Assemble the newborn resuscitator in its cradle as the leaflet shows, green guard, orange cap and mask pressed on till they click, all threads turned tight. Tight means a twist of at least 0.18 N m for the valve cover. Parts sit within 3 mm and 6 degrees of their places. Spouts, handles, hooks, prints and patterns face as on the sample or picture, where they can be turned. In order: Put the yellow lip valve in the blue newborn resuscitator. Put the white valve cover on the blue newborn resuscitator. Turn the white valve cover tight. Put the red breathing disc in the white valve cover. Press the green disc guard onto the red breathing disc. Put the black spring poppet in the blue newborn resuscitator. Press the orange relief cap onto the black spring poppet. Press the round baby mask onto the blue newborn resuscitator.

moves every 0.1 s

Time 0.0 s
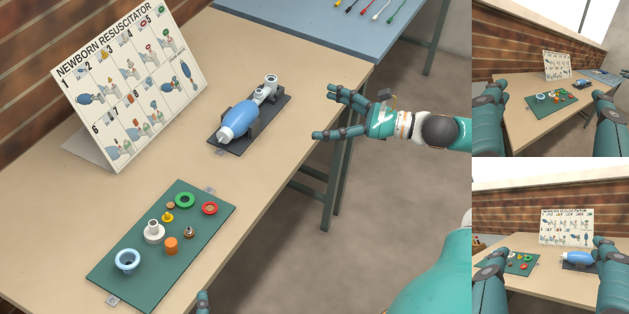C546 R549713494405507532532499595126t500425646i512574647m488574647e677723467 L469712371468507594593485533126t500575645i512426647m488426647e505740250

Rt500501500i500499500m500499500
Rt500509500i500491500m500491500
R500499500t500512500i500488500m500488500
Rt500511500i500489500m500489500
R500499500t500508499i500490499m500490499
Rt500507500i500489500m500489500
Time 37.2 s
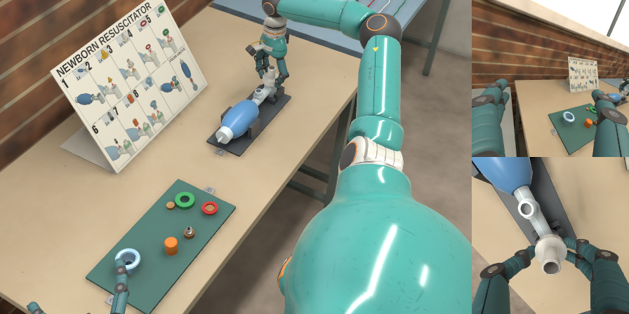C546 R526757582500600500454500589039t500471645i512528646m488527646e580688531 L436712383450507586585485551126t500575645i512426647m488426647e495740272

R499500500501552500500
R499500500501552500500
R500500500500552501500
R500500500500552501500
R499500501500552500500
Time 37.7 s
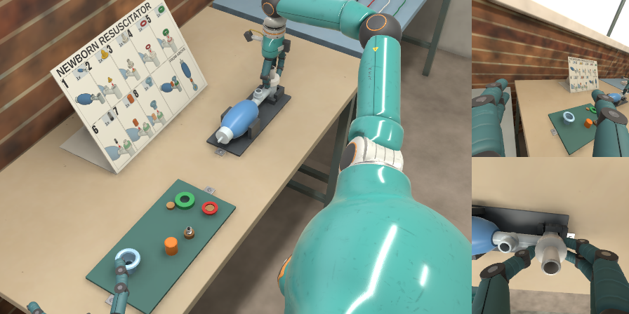C546 R526757582500600500549500587039t500471645i512528646m488527646e580688531 L436712383450507586585485551126t500575645i512426647m488426647e495740272

R499500501500552500500
R500501501501552500500
R500500500501552500500
R500500500500552500500
R500500501500550501500
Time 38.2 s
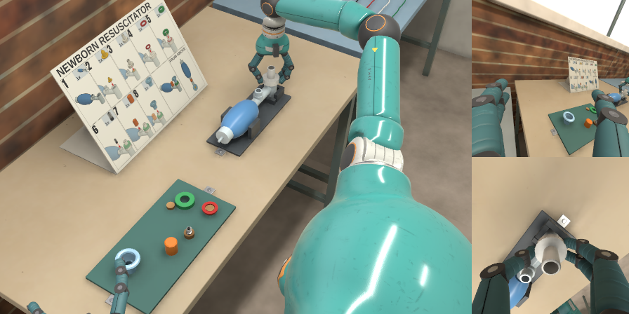C546 R525758582500600500600500508039t500471645i512528646m488527646e580688532 L436712383450507586585485551126t500575645i512426647m488426647e495740272

R500501501500544501500
R500500500500534500500
R500500500500519500500
hold
hold
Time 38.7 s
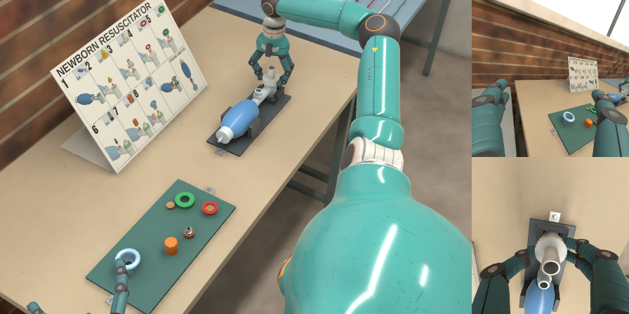C546 R526758582500600500594500467039t500471645i512528646m488527646e580688532 L436712383450507586585485551126t500575645i512426647m488426647e495740272

Rt500516495i500487497m500487497
R499499500t500506499i500495499m500496499
Rt500499500i500501500m500501500
R500500500500498500500t500498500i500502500m500502500
R500500500500487500500t500497500i500503500m500503500
R500500500500473500500t500496500i500504500m500504500
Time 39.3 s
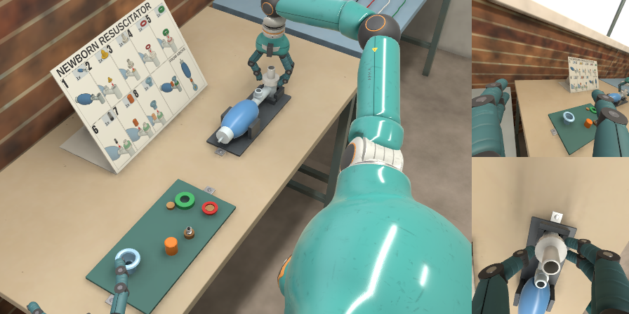C546 R525757582500600500598500481045t500468645i512531647m488530646e580688532 L436712383450507586585485551126t500575645i512426647m488426647e495740272

R500500500500460499500t500494500i500506500m500507500
R500500499500451499500
R500500499499447500500m500504500
R501500499499446500500i500502500
R501500499500446500500
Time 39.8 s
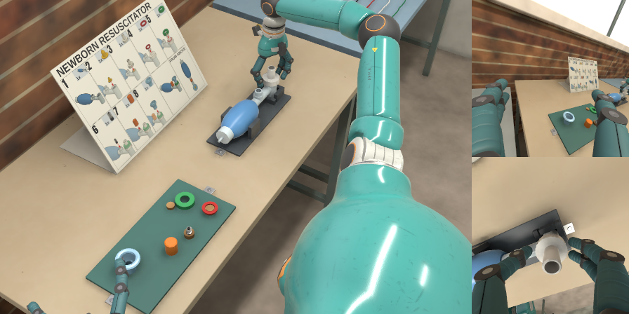C546 R525757582500600500573500569056t500463645i512536647m488536646e580688532 L436712383450507586585485551126t500575645i512426647m488426647e495740272

R500500500500446500500
R500500500500446500500
R501500500500446500500
R501500500500446499500
R501500500499447499500
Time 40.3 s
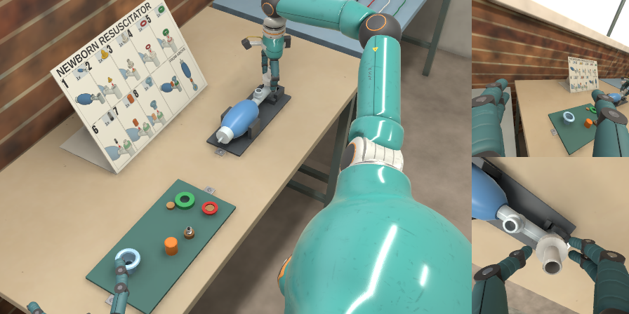C546 R526757582500600500479500598056t500463645i512536647m488536646e580688531 L436712383450507586585485551126t500575645i512426647m488426647e495740272

R501500500499446500500
R501501500500448500500
R501500501500455500500
R500500501500465500500
R500500500500481500500
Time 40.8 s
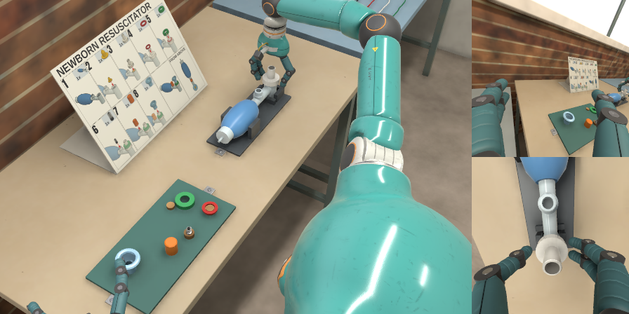C546 R526758582500600500415500553056t500463645i512536647m488536646e580688531 L436712383450507586585485551126t500575645i512426647m488426647e495740272

R500500500
hold
R500500500500500500500
hold
Rt500504500i500496500m500496500
Rt500505500i500495500m500495500
Ri500495500
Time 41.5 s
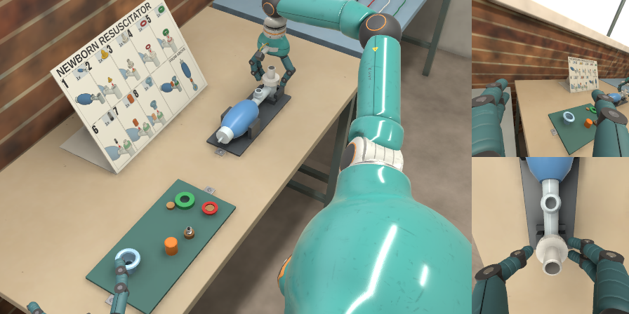C546 R526757582500600500414500551051t500465645i512534647m488534646e580688531 L436712383450507586585485551126t500575645i512426647m488426647e495740272

Rt500504500i500495500m500495500
Rt500504500i500495500m500495500
Rt500504500i500495500m500495500
Rt500504500i500495500m500495500
Rt500506499i500495499m500496499
Rt500521494i500484496m500485496
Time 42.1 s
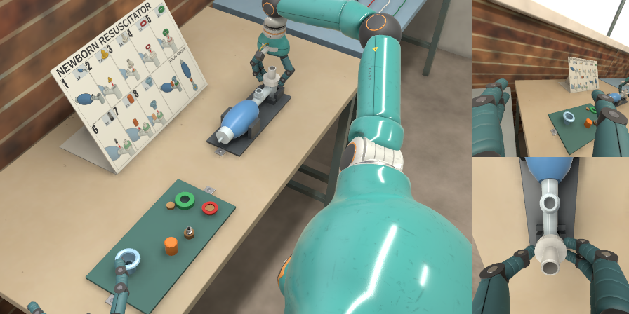C546 R526757582500600500414500551042t500470646i512528647m488528647e580688531 L436712383450507586585485551126t500575645i512426647m488426647e495740272

Rt500534485i500474490m500475491
R500500500500502500500t500537483i500471489m500472490
R500500500500512500500t500537482i500469488m500470489
R499500500500523500500t500536483
R499500500500534500500
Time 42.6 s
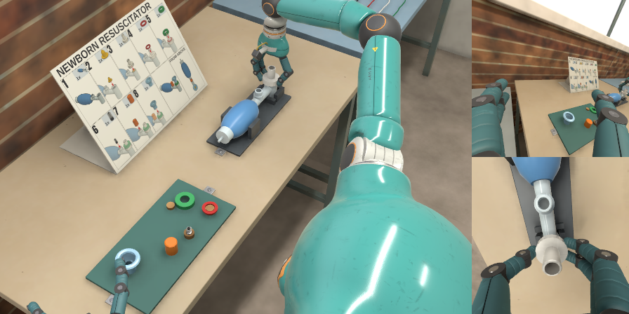C546 R526758582500600500425500566038t500473645i512527646m488528646e580688531 L436712383450507586585485551126t500575645i512426647m488426647e495740272

R500501500500542500500
R500501499500546500500
R499500499500547500500
R499501500500546500500
R499501500500546500500
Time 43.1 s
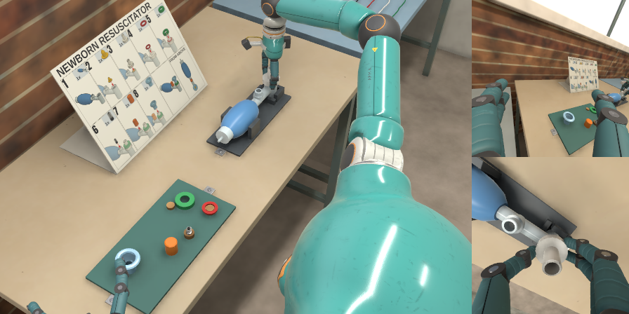C546 R526758582500600500499500600038t500473645i512527646m488527646e580688532 L436712383450507586585485551126t500575645i512426647m488426647e495740272

R500501500501546500500
R500501500501546500500
R499501501500542500500
R499502501500536500500
R500502500500530500500
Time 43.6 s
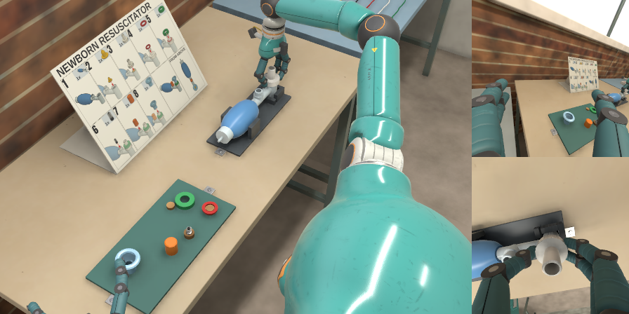C546 R525758582500600500567500574038t500473645i512527646m488528646e580688532 L436712383450507586585485551126t500575645i512426647m488426647e495740272

R500502500500525500500
R499502501500519500500
R500502500500513500500
R500502500500508500500
hold
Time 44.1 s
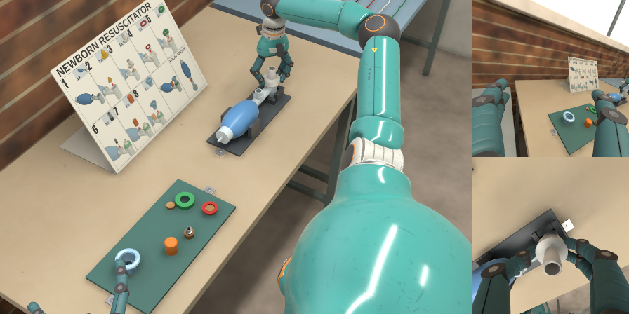C546 R526758582500600500589500546038t500473645i512527646m488528646e580688532 L436712383450507586585485551126t500575645i512426647m488426647e495740272

hold
R500501500t500528489i500476492m500476492
Rt500510497i500492498m500492498
R500500500t500499500i500501500m500501500
R500498500t500498500i500502500m500502500
R500490500t500497500i500503500m500503500
R500479499t500497500i500504500m500503500
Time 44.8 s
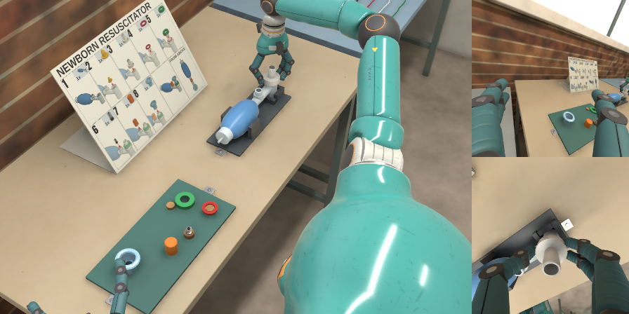C546 R525755582500600500589500545044t500469645i512530647m488531646e580688532 L436712383450507586585485551126t500575645i512426647m488426647e495740272

R499466496500500500500t500495500i500505500m500504500
R496459490500498500500i500503500m500502500
R491466474500492500500e507486493
R486480459500485500500t500499501e509483491
R483490452500482500500e508483491
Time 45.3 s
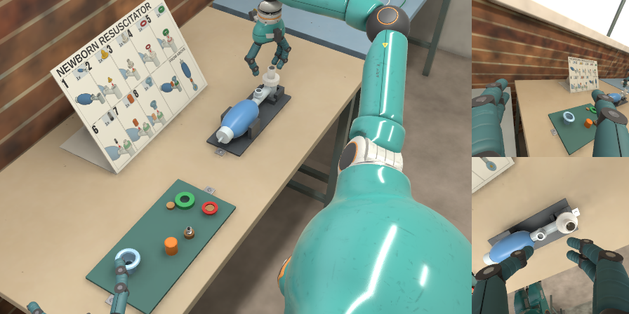C546 R520739569500600501581500558052t500465645i512534647m488533646e583681528 L436712383450507586585485551126t500575645i512426647m488426647e495740272

R483496450499482500500
R482499450499482500500
R482500450499482500500
R482500450499482500500
R482500450499482500500
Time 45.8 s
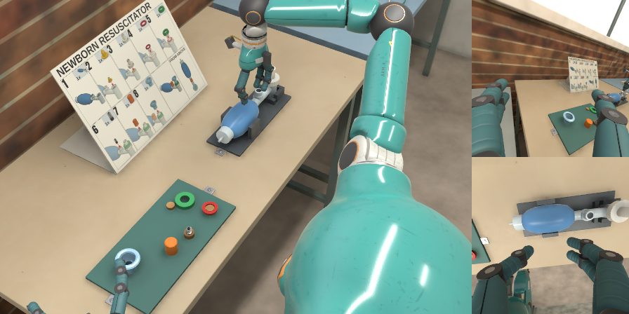C546 R510738540500600500556500583052t500465646i512534647m488533646e584678526 L436712383450507586585485551126t500575645i512426647m488426647e496740272

R482500451500482500500
R482501451499482500500
R482500452499482500500
R482500452499483500500e460552518
R481500451500482500500e455534509
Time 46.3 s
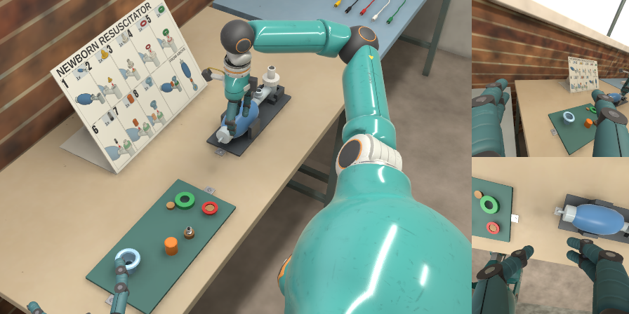C546 R500738513501600499525501597052t500465646i512534647m488533646e570699536 L436712383450507586585485551126t500575645i512426647m488426647e495740272

R481500450500482500500e456516502
R482501450499482500500e457506498 Le500499500
R482503450499482500500e456500495
R482508452499482500500e458498492
R483515455499483500500e461499490
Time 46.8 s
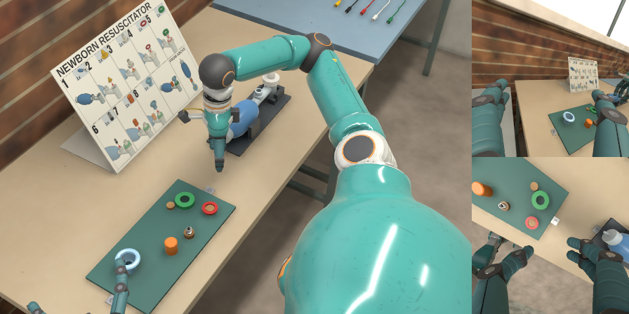C546 R489741486501600500490500600052t500465646i512534647m488533646e545702534 L436712383450507586585485551126t500575645i512426647m488426647e496740272

R486522464499484500500e470505492
R490526475499486501500e480510494
R494527484499490501500
R497524492499493500500
R499518497
